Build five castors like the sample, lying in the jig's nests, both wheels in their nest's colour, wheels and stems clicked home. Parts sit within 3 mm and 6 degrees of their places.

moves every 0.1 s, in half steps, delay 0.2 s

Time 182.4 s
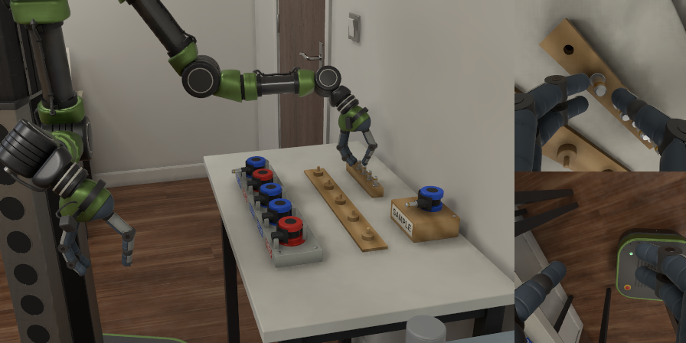C523 R428634475514599499401514505062t500460646i512539647m488539646e392605558 L567654634512599493583486445020t500519646i512482646m488482647e459593647

hold
Lt500492500i500505501
hold
Li500506500
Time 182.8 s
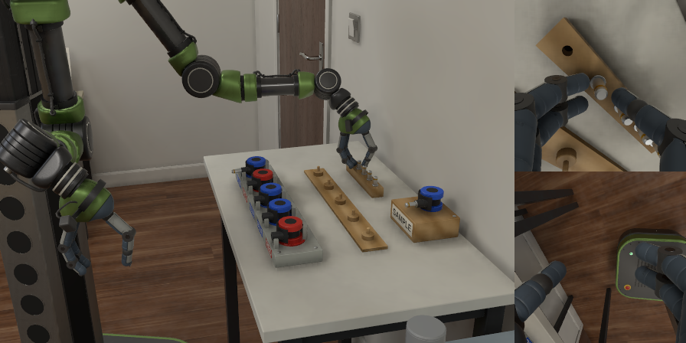C523 R428634475514599499401514505062t500460646i512539647m488539646e392605558 L567655634512599493582486445020t500519646i512482646m488482647e459593647

Li500505499
Li500504499
Lt500499500i500506499
Lt500498500i500508499
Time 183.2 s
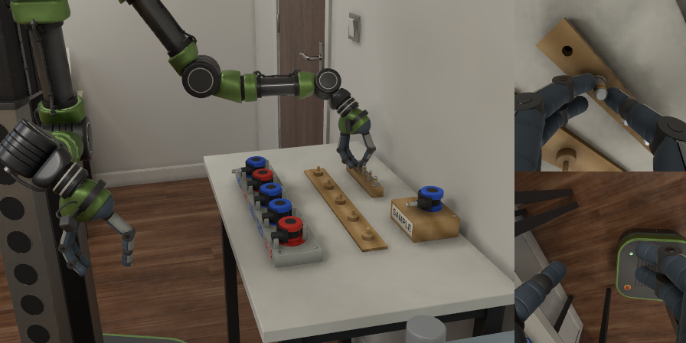C523 R428634475514599499401514505062t500460646i512539647m488539646e392605558 L567655634512599493582486445010t500512646i512487647m488482647e459593647

Lt500497499i500508498
Lt500496498i500509497
Lt500495498
Lt500494498i500507497
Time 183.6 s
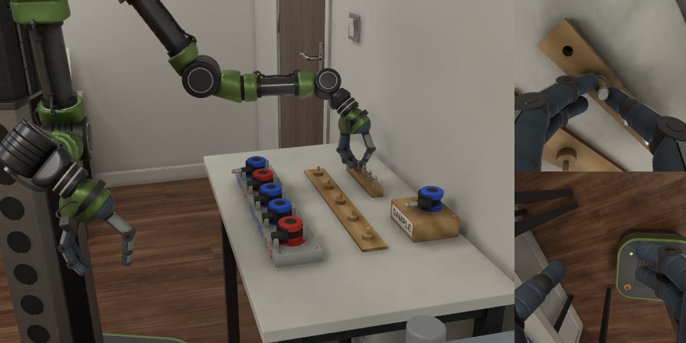C523 R428634475514599499401514505062t500460646i512539647m488539646e392605558 L567655634512599493582486445009t500512646i512490648m488482647e459593647

hold
hold
hold
L498486500
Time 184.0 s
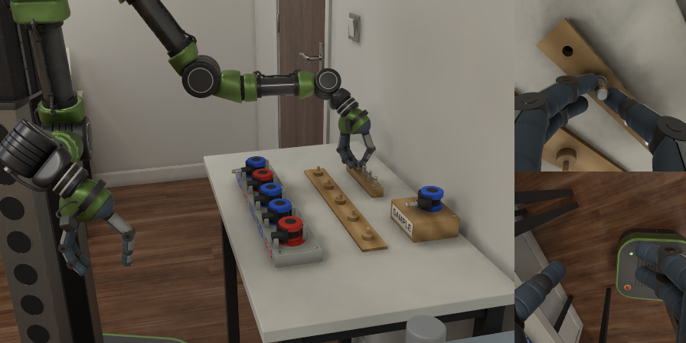C523 R428634475514599499401514505062t500460646i512539647m488539646e392605558 L567655634512599493583486445008t500511646i512490648m488482647e459593647

L498472500
L498458500500502500500
L492450497504504498500
L470442488511510493500
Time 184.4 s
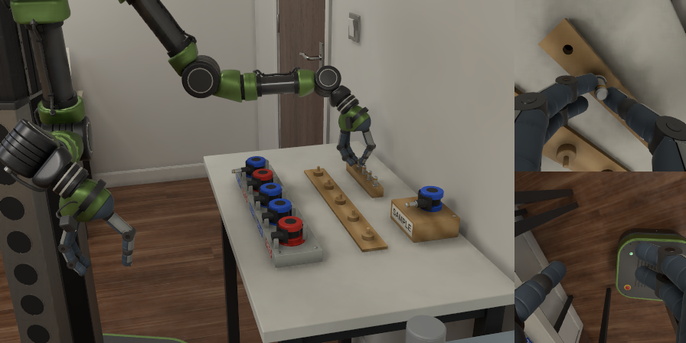C523 R428634475514599499401514505062t500460646i512539647m488539646e392605558 L567653634512599493583486445008t500510646i512489648m488482647e459594647

L440440475523516487500
L404450460532524480500
L379464449539530475500
L364482443549536470500
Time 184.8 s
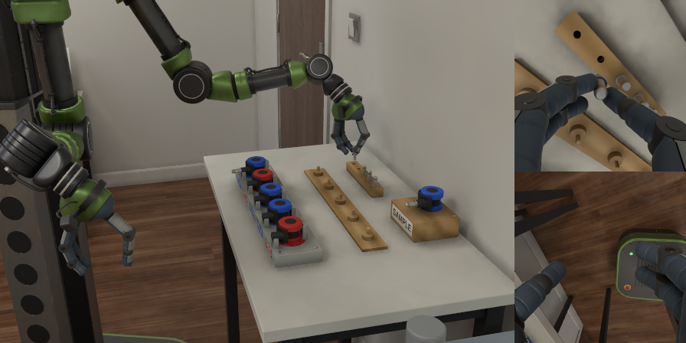C523 R429634475514599499401514505062t500460646i512539647m488539646e392605558 L561642632518598500578486438008t500510646i512489648m488482647e453597646

L359492441554542467500
L364500443560544464500
L368504448562546464500
L375506451564548462500
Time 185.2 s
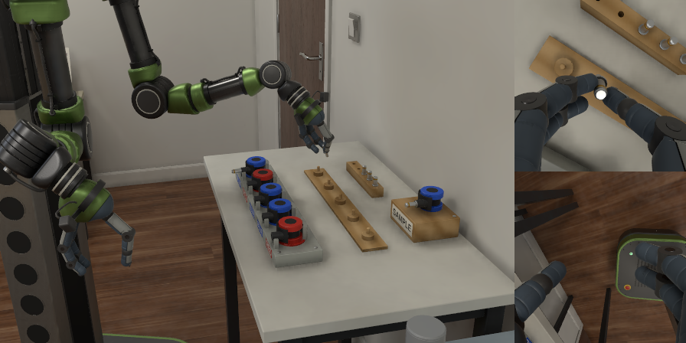C523 R428634475514599499401514505062t500460646i512539647m488539646e392605558 L537639622539589523559495419008t500510646i512489648m488482647e427606643

L379506453564548462500
L381506455563548460500
L379506455561548460500
L373508454562548462500
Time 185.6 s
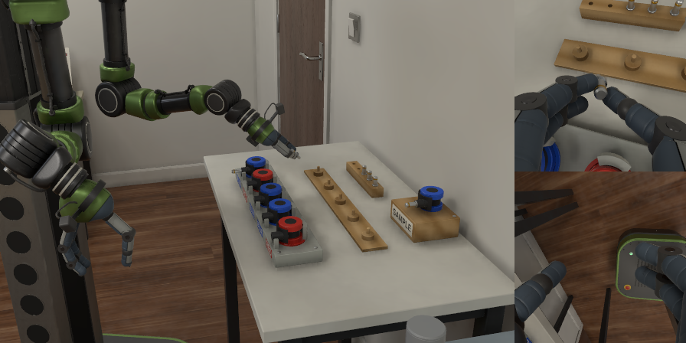C523 R428634475514599499401514505062t500460646i512539647m488539646e392605558 L516639614567564538535518408008t500510646i512489648m488482647e401607652

L369512452562548462500
L369522450558544464500
L373534452550540467500
L390552458543532472500
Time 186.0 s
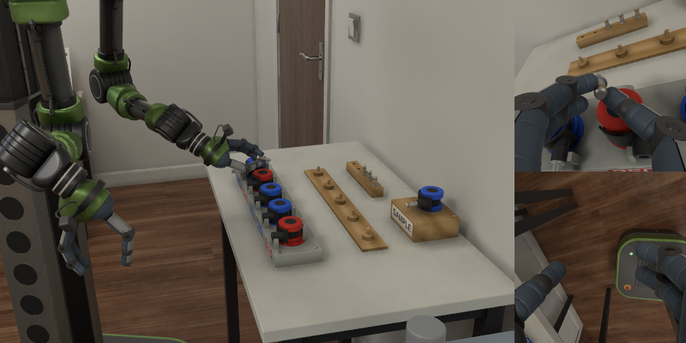C523 R428634475514599499401514505062t500460646i512539647m488539646e392605558 L493640605590530532515547413007t500510646i512489648m488482647e391603670

L411568467535526477500
L443570479526518483500
L468560490519512490500
L488538498509506495500
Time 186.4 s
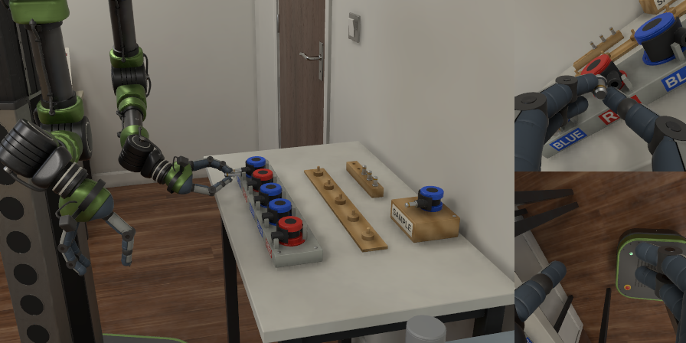C523 R428634475514599499401514505062t500460646i512539647m488539646e392605558 L474649598598507518509567426007t500510646i512489648m488482647e403601680

hold
L498504500
hold
hold
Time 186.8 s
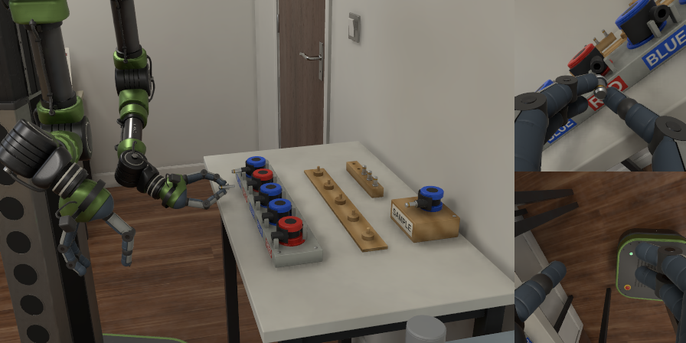C523 R428634475514599499401514505062t500460646i512539647m488539646e392605558 L472655597599502514509571430007t500510646i512489648m488482647e406602677

L514498502
L527496505500500502500
L533496506
L529498506
L523498507
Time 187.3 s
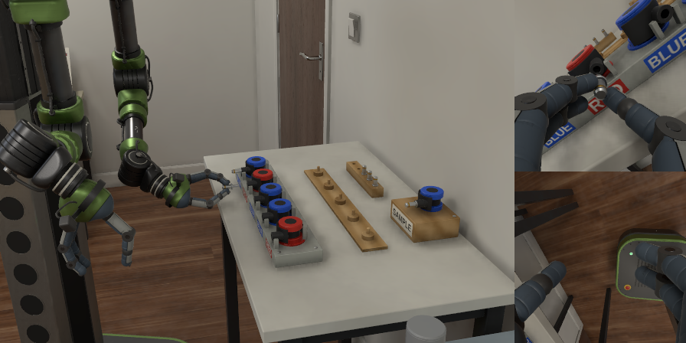C523 R428634475514599499401514505062t500460646i512539647m488539646e392605558 L475655597599503514508571430007t500510646i512489648m488482647e405602677

L521500505
L519500506
L521500505
L521500505
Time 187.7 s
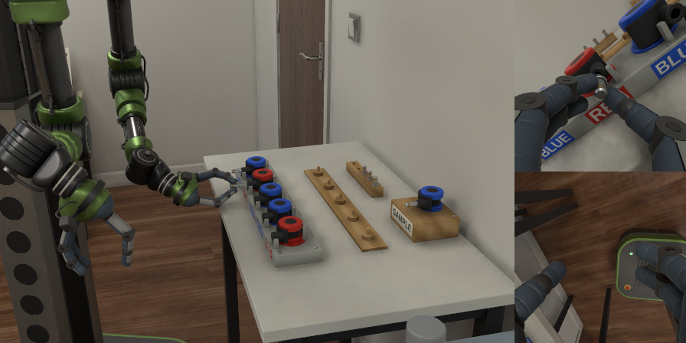C523 R428634475514599499401514505062t500460646i512539647m488539646e392605558 L479655598599503514508571430007t500510646i512489648m488482647e401602677

L521500505
hold
hold
L500500500
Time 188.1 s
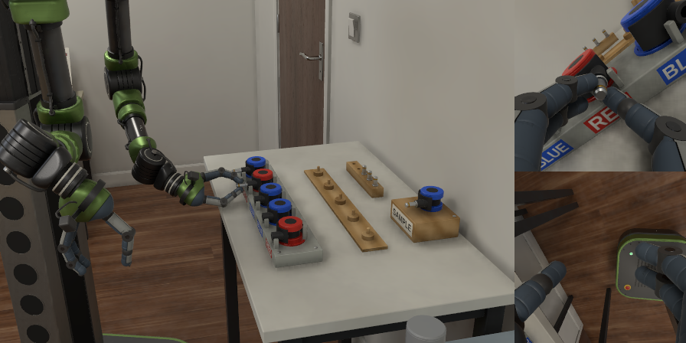C523 R428634475514599499401514505062t500460646i512539647m488539646e392605558 L483655599599503514508571430007t500510646i512489648m488482647e399602675

hold
hold
hold
Lt500501500i500501499
Lt500501500i500501500
